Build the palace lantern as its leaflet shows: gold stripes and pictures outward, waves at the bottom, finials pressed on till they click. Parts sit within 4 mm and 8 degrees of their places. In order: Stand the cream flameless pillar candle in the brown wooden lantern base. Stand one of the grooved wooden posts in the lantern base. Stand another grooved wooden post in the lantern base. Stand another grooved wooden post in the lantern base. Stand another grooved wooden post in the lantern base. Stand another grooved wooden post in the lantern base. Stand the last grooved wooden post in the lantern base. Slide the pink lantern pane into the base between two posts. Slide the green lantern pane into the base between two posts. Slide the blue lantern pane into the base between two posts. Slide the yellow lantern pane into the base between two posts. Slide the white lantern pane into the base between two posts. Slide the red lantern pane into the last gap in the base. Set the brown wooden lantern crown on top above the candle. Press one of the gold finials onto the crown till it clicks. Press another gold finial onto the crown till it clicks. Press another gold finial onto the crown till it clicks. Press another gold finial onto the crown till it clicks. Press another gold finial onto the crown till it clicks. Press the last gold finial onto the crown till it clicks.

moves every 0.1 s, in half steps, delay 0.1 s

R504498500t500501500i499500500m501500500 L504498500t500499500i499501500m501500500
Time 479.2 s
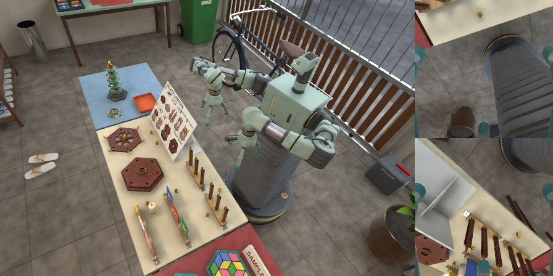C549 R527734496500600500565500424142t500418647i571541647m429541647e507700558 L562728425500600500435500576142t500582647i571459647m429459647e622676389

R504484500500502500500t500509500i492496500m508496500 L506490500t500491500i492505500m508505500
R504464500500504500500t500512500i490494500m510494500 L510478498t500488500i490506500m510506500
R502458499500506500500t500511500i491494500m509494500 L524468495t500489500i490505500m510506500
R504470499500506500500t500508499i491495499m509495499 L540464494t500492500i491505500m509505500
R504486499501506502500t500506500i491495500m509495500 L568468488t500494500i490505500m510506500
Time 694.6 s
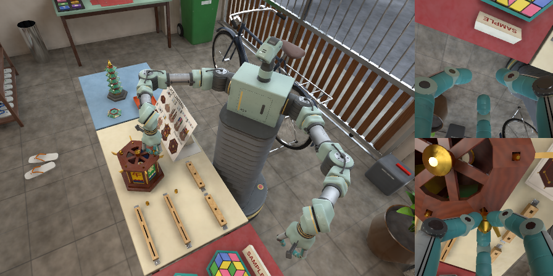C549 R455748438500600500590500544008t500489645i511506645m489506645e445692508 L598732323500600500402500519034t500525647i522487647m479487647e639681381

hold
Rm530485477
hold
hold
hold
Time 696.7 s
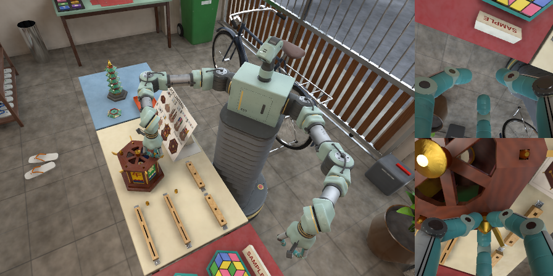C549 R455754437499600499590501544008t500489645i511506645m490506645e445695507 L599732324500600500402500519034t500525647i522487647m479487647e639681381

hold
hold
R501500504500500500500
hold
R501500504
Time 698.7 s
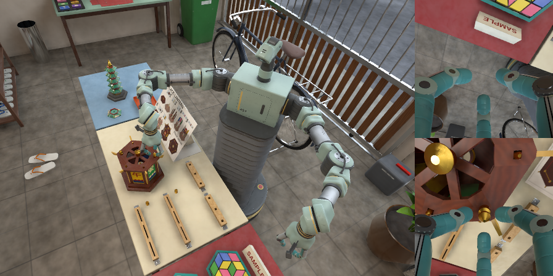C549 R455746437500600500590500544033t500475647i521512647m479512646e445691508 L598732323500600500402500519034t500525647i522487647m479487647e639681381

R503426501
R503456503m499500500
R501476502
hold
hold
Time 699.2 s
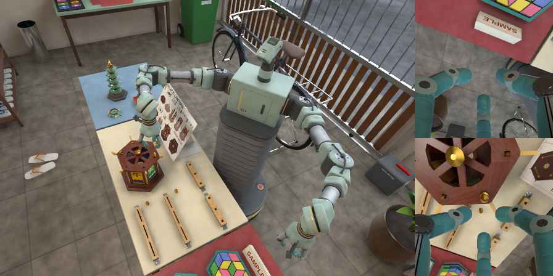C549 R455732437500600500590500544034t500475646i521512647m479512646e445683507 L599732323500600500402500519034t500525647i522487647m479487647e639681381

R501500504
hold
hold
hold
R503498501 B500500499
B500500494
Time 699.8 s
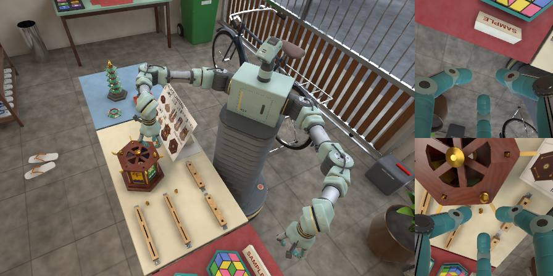C549 R455732438500600500590500544034t500475646i521512647m478512646e445683507 L598732323500600500402500519034t500525647i522487647m479487647e639681381

B500499486
B500498477
B500498470
B500497462
B500497454
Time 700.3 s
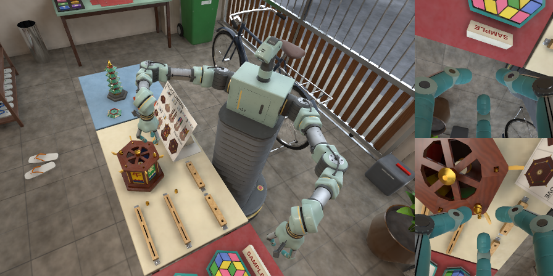C549 R450732446500600500592500539034t500475646i521512647m478512646e445684516 L587732323500600500403500525034t500525647i522487647m479487647e631681379

B500497447
B499496441
B499495435
B500495430
B500495426
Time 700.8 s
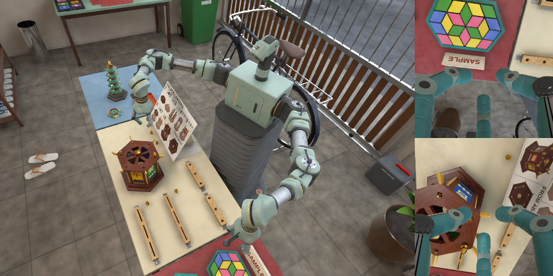C549 R440732476500600500598500519034t500475646i521512647m478512646e449684546 L548732328500600500410500544034t500525647i522487647m479487647e603681374

B499495422
B499495419
B500494417
B500494416
B499494416
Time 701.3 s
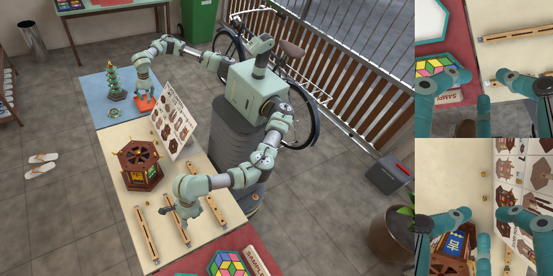C549 R435732522500600500599500490034t500475646i521512647m478512646e464684586 L496732349500600500427500568034t500525647i522487647m479487647e561681377

B499494417
B499494418
B499495420
B500495424
B500495428
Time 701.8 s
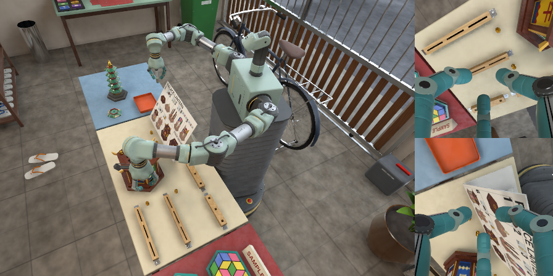C549 R445732570500600500592500460034t500475646i521512647m478512646e493684622 L451732387500600500451500587034t500525647i522487647m479487647e521681393

B499495432
B499496437
B500497444
B500497451
B500497458
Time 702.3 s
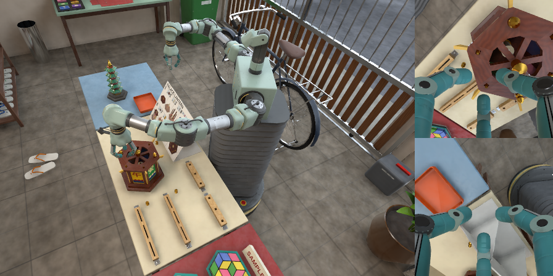C549 R462732602500600500580500440034t500475646i521512647m478512646e522684643 L426732422500600499472501596034t500525647i522487647m479487647e494681414

B500497465
B500498473
B500499481
B500500489
hold
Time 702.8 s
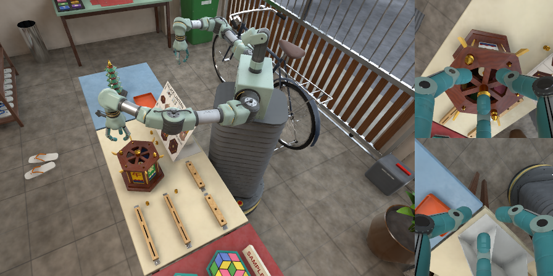C549 R475732620500600500571500430034t500475646i521512647m478512646e538684651 L414732447500600499486501599034t500525647i522487647m479487647e482681427

hold
hold
hold
hold
L507484495500490500500
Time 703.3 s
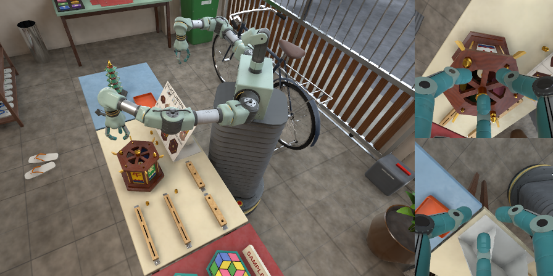C549 R476732620500600500571500429034t500475646i521512647m478512646e539684651 L414732447500600500486500599034t500525647i522487647m479487647e482681428

L511472489499480498500
L516466479497472499500
L521472471497470499500
L535480451499470498500
L547488431499470498500
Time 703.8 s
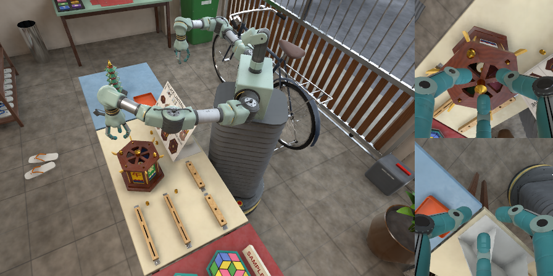C549 R476732620500600500571500429034t500475646i521512647m478512646e539684651 L416727445501600499472502596034t500525647i522487647m479487647e483679426

L559502412499470498500
L564516403499470498500
L566530401499470498500
L564542403499470496500
L562554409499472496500
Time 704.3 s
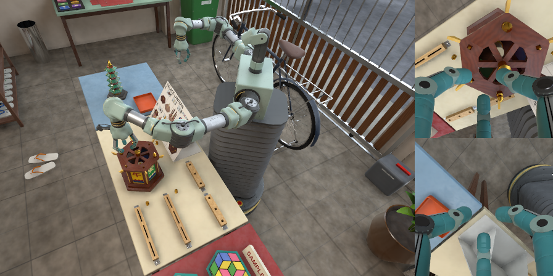C549 R476732620500600500571500429034t500475646i521512647m478512646e539684651 L428729426502600498450502587034t500525647i522487647m479487647e494681407

L557562413499472496500
L553572418499470498500
L549580426499470498500
L546590434499470498500
L539596443501470497500
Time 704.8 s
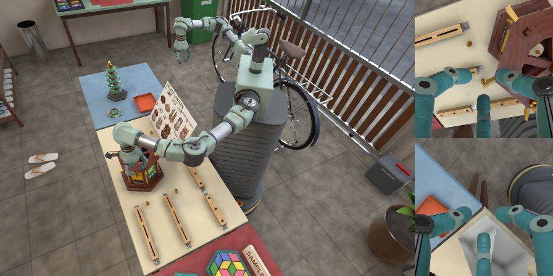C549 R476732620500600500571500429034t500475646i521512647m478512646e539684651 L440744406505600498432504573034t500525647i522487647m479487647e507690393

L532604454501470497500
L525610465499470498500
L518614479499472498500
L510616488499472498500
L504616494499472498500
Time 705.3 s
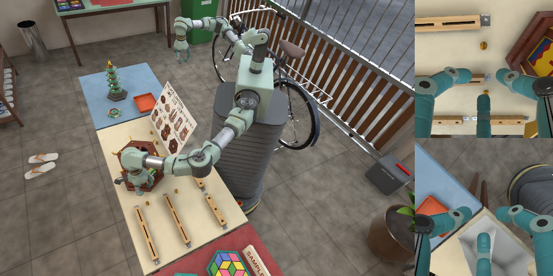C549 R476732620500600500571500429034t500475646i521512647m478512646e539684651 L446769396507600500417506555034t500525647i522487647m479487647e512701389

L504614499500472500500
L503596501500478500500
L503574501500486500500
L503540501
L503516501
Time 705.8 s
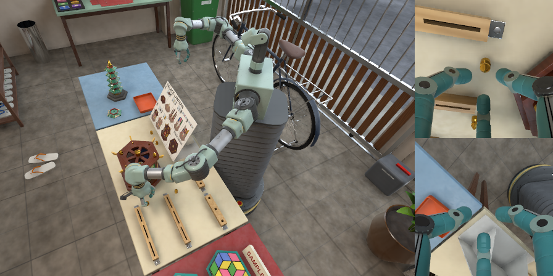C549 R476732620500600500571500429034t500475646i521512647m478512646e539684651 L447793395509600502408508539034t500525647i522487647m479487647e509712393

hold
hold
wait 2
L501496502
L499494503
hold
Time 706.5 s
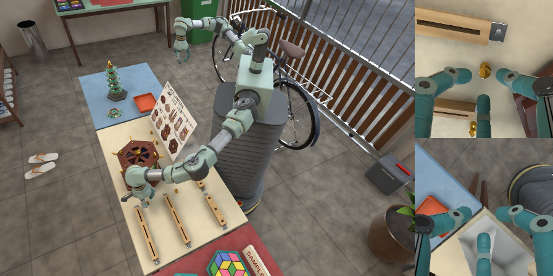C549 R476732620500600500571500429034t500475646i521512647m478512646e539684651 L447795395509600502408507538034t500525647i522487647m479487647e509714393

hold
hold
L504516500
L507534502t500495500i497502500m504503500
L507542502t500494500i496502500
L504536500t500494500i496502500m505503500
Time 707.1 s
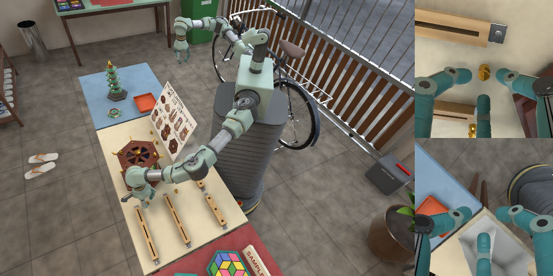C549 R476732620500600500571500429034t500475646i521512647m478512646e539684651 L447798395509600502408507538033t500525647i521488646m479488647e509715394

L502520499t500494500i496503500m505503500
L503508501t500494500i496503500m505503500
Lt500494500i496503500m505503500
Lt500494500i496502500m505503500
Li495502500m505503500
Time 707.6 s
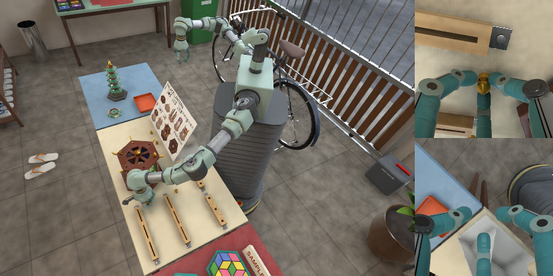C549 R476732620500600500571500429034t500475646i521512647m478512646e539684651 L447803395509600502408507538016t500515647i515491647m486492647e508718396

Lt500498499i499500499m502501499
Lt500490494i488507493m513507492
Lt500483489i479513485m522513484
Lt500482490i477513485m523513484
Lt500482490i476514484m523513483
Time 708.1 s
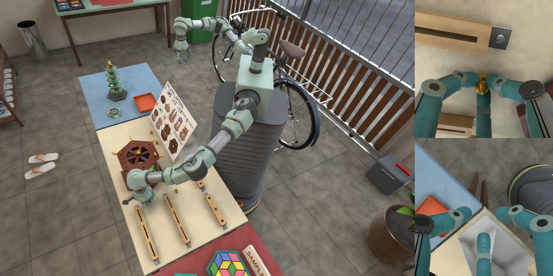C549 R476732620500600500571500429034t500475646i521512647m478512646e539684651 L447803395509600502408507538009t500510646i513493646m489494646e508718396

Lt500481489i474515482m525515481
Lt500481488i474515481
hold
L503492501i475514482m525514481
L503464501
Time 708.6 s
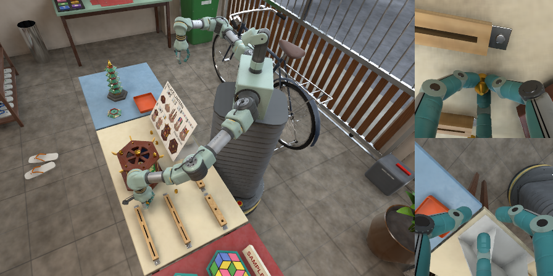C549 R476732620500600500571500429034t500475646i521512647m478512646e539684651 L447803395509600502408507538008t500510646i513493646m490494646e508718396

L503428501
L503394501
L504376500i474515481
L504368500
L503366501
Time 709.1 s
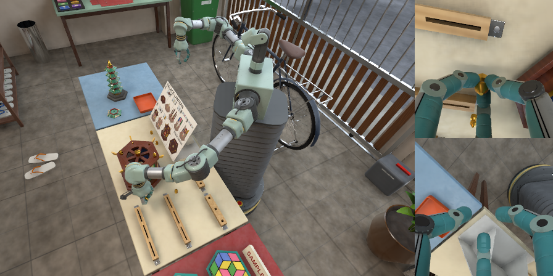C549 R476732620500600500571500429034t500475646i521512647m478512646e539684651 L447787395508600501408507538008t500510645i513493646m490494646e511709391

L500368504
L493370511
L482374521
L468380535
L451394552
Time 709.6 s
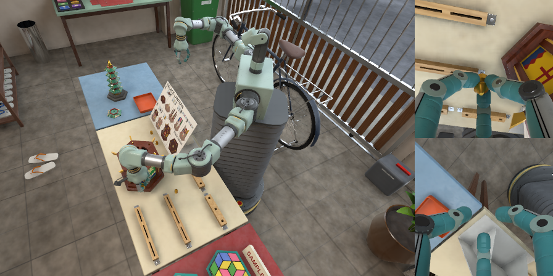C549 R476732620500600500571500429034t500475646i521512647m478512646e539684651 L445758397508600502408507538008t500510645i513493646m490494646e511697389

L438410568t500489493i480510485m521511484
L429434578t500490494i480510486
L436458569t500508506i501498504m498498503
L462480542
Lt500505503i500499500m502500499
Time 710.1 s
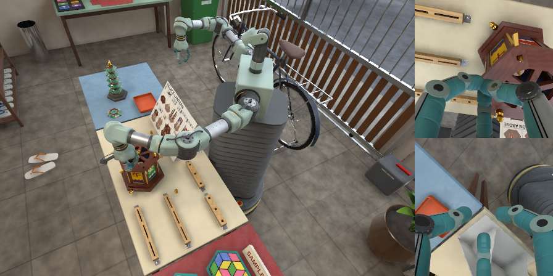C549 R476732620500600500571500429034t500475646i521512647m478512646e539684651 L432740411509600502408508538000t500503642i509496644m492497645e497687403

Lt500504502i499500500m501499500
hold
Lt500501501
L503500501
L503498501
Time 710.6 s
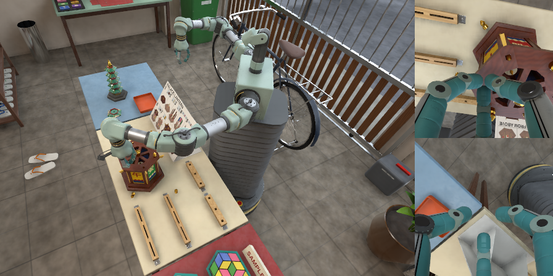C549 R476732620500600500571500429034t500475646i521512647m478512646e539684651 L430739413509600502408507538004t500510647i509495646m491495647e495687405

L503496501
hold
hold
hold
hold
hold
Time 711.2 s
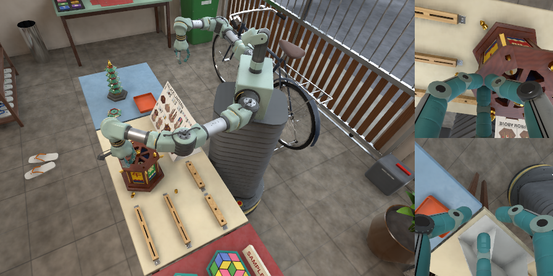C549 R476732620500600500571500429034t500475646i521512647m478512646e539684651 L430739413509600501408507538004t500510647i509495646m491495647e495687405

L503466501500496500500t500502500i501499500m499500500
L503430501500490500500t500510500i508495500m492495500
L503394501500478500500t500514500i512493500m488493500
L505378502500470500500
L505370502500464500500
L505370502498464501500
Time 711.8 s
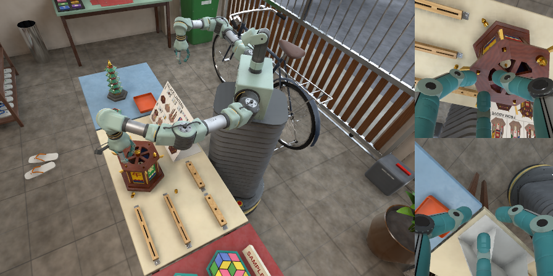C549 R476732620500600500571500429034t500475646i521512647m478512646e539684651 L430724413508600503404507527026t500522647i518490646m482489647e495678407

L505378502498464501500
L504388500500464500500m499500500
L504418500500462500500
L504448500500462500500
L503474497497464499500
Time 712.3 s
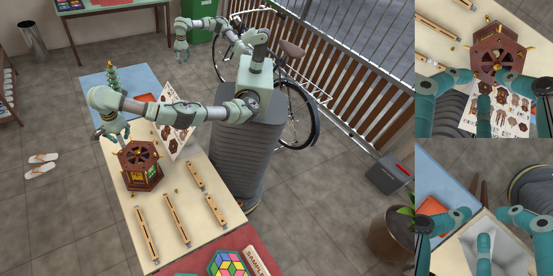C549 R476732620500600500571500429034t500475646i521512647m478512646e539684651 L430698413507600505400507499032t500524647i521488646m479488647e492661419

L503486490500464500500
L504498488500464500500
L505506485500462500500
L505512485498462501500
L504518483498462501500
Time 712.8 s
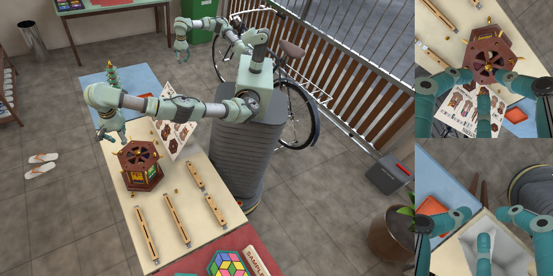C549 R476732620500600500571500429034t500475646i521512647m478512646e539684651 L429695411506600506405507470032t500524647i521488646m479488647e491660422

L500544472500464500500
L498572460500464500500
L498598454500464500500
L498610456500464500500
L498618460500464500500e507572461
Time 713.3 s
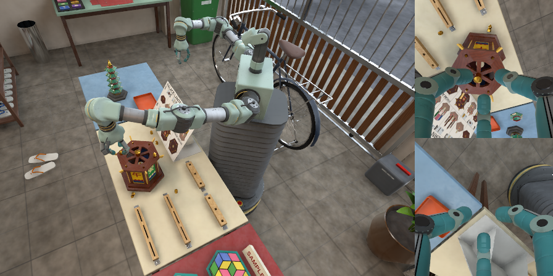C549 R476732620500600500571500429034t500475646i521512647m478512646e539684651 L428707404504600507418507444032t500524647i521488646m479488647e492668415

L498620467500462500500e505570468
L499620475500462500500e505572474
L501622480501462502500
L503624486499464503500
L502624489498462501500
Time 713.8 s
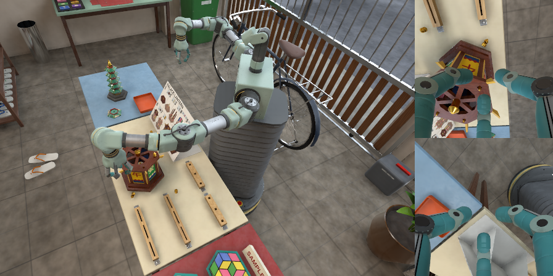C549 R476732620500600500571500429034t500475646i521512647m478512646e539683651 L427735396502600508437508422032t500524647i521488646m479488647e494684406

L502622493500462500500
L503624497500462500500
L504624500501464502500
L504624505500464500500
L505622507500464500500
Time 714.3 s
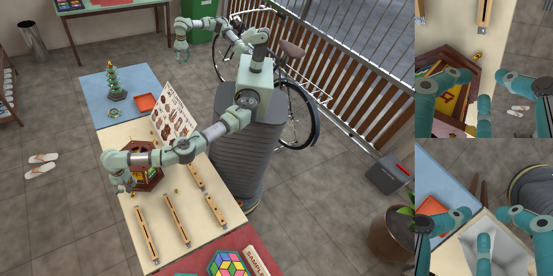C549 R476732620500600500571500429034t500475646i521512647m478512646e539683651 L426764395500600508462507408032t500524647i521488646m479488647e496701404

L505618509498464501500
L505600507499472503500
L504578505499480503500
L505544502
L505518502500496500500
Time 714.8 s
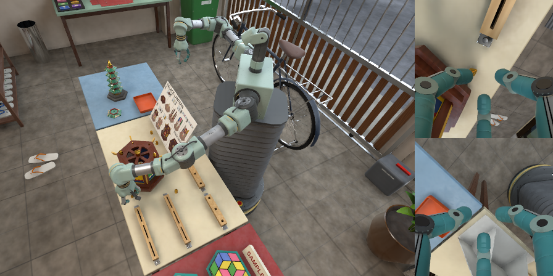C549 R476732620500600500571500429034t500475646i521512647m478512646e539683651 L426789396498600507486507401032t500524647i521488646m479488647e495715408

hold
hold
hold
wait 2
L505494502
hold
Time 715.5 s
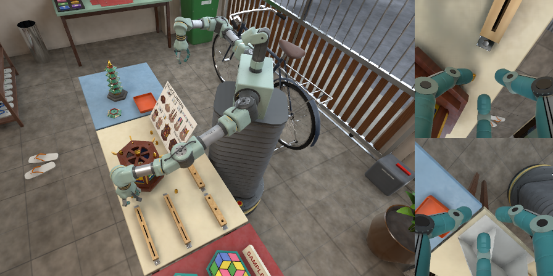C549 R476732620500600500571500429034t500475646i521512647m478512646e539683651 L427792396498600507487507401032t500524647i521488646m479488647e494716410

hold
hold
L505508513
L503522525501502502500
L501530532
L499532532
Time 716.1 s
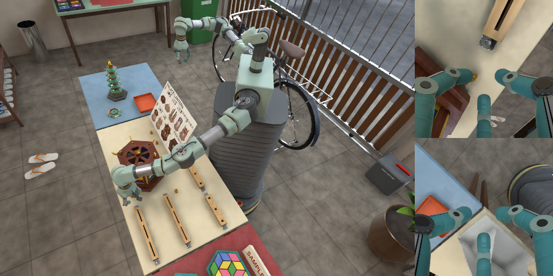C549 R476732620500600500571500429034t500475646i521512647m478512646e539683651 L427793397498600508487507401032t500524647i521488646m479488647e495717410

L500530528
L498530524
L501526519
L502520512
L504510505
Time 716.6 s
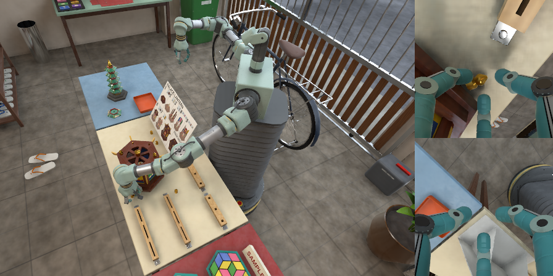C549 R476732620500600500571500429034t500475646i521512647m478512646e539683651 L426801403498600508487508401032t500524647i521488646m479488647e493722414

hold
L505498502
hold
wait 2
L504500500
L504506500e492508514
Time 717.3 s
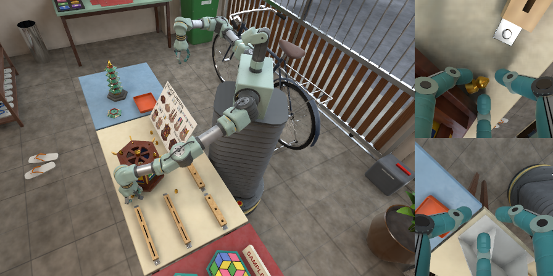C549 R476732620500600500571500429034t500475646i521512647m478512646e539683651 L425803404497600508486507401032t500524647i521488646m479488647e493723415

L505508502
L505506502
L505496502t500501500
Lt500502500
hold
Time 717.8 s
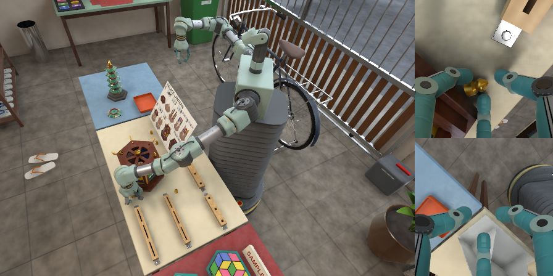C549 R476732620500600500571500429034t500475646i521512647m478512646e539684651 L425804404497600507487507401032t500524646i521488646m479488647e492724416

hold
hold
Lt500501501
Lt500497501i496502500m505503500
Lt500496500
Lt500495500i496502500
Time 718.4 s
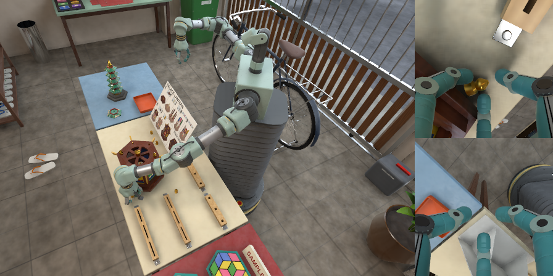C549 R476732620500600500571500429034t500475646i521512647m478512646e539684651 L425804404497600508487507401029t500523647i520489647m480489647e493723415

Lt500494500i496502500m505503500
Li496502500m505503500
Lt500495500i496503500m505503500
Lt500495500i496503500m505503500
Lt500495500i499500500m501500500
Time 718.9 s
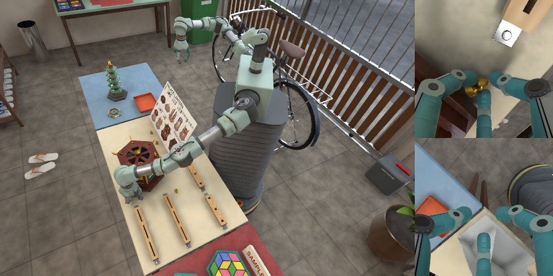C549 R476732620500600500571500429034t500475646i521512647m478512646e539684651 L425804404497600508487507401016t500516647i515492647m486493647e493723415

Lt500497500
Lt500497498i494503497m507503496
Lt500497497i492505496m509505495
Lm509505496
Li493504497m508504497
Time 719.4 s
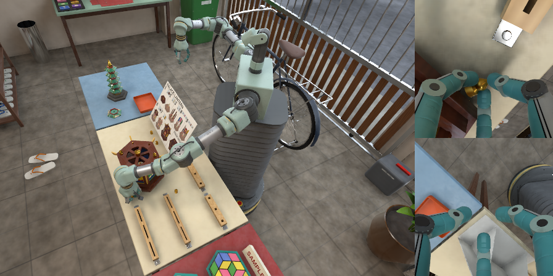C549 R476732620500600500571500429034t500475646i521512647m478512646e539684651 L425804404497600508487507401013t500514646i514493647m487493647e493723415

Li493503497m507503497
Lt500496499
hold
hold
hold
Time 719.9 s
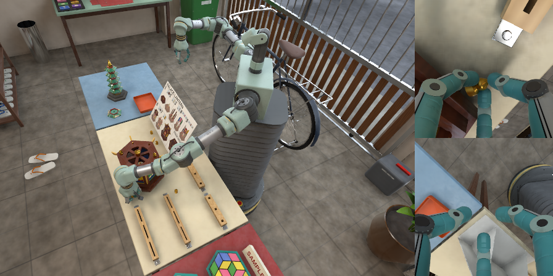C549 R476732620500600500571500429034t500475646i521512647m478512646e539684651 L425804404497600508487507401013t500514647i514493647m487494647e493723415

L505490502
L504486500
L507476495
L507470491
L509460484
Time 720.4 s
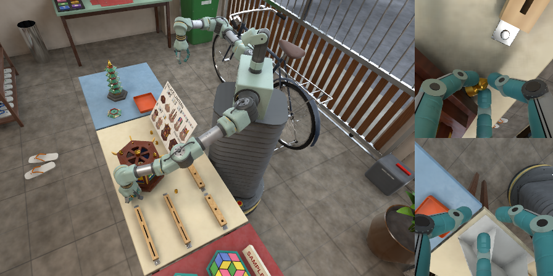C549 R476732620500600500571500429034t500475646i521512647m478512646e539684651 L426802403497600508487507401013t500514647i514493647m487494647e493723414

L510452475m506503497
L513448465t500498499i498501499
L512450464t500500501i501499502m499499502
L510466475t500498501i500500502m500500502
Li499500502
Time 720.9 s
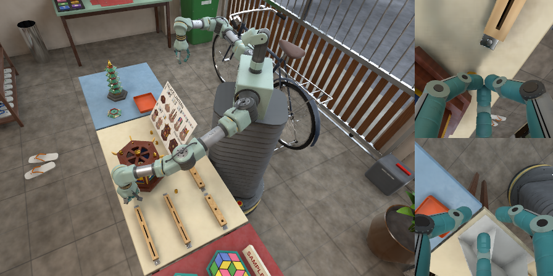C549 R476732620500600500571500429034t500475646i521512647m478512646e539684651 L427792396497600508487507401003t500510646i509495645m493496645e496717408

Lt500496501i497501501m503502501
Lt500496500i496502500m504502500
Lt500507500i505497500m493496500
L505502507499496498500t500514499i513493499m486492499
L504508511499492498500t500514499m486492499
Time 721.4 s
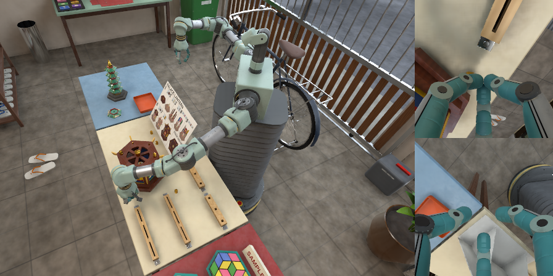C549 R476732620500600500571500429034t500475646i521512647m478512646e539684651 L427791396497600508487507401005t500511647i509495647m492495647e496716407

L504514516t500510500i510494500
L503516518t500505500
L503516520
L503516520
L503516520
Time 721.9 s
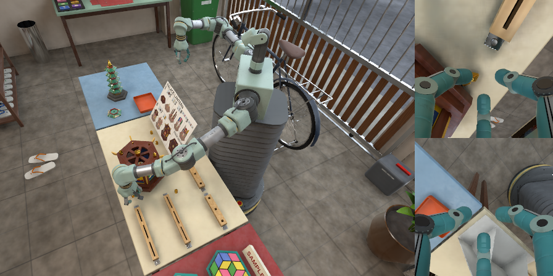C549 R476732620500600500571500429034t500475646i521512647m478512646e539684651 L427795399498600507490507401032t500524646i521488646m479488646e496718409

L503516520
L501516519
L501516515
L500516513
L503514509
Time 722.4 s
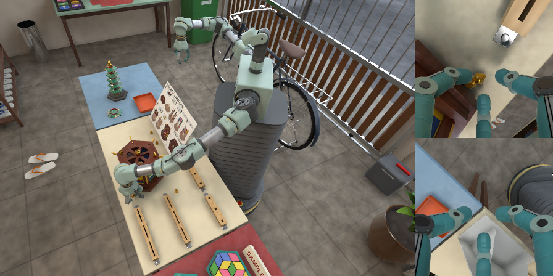C549 R476732620500600500571500429034t500475646i521512647m478512646e539684651 L427800403498600507490507401033t500524646i521488646m479488646e495721410

L503514509
L502514506
hold
L503502503
hold
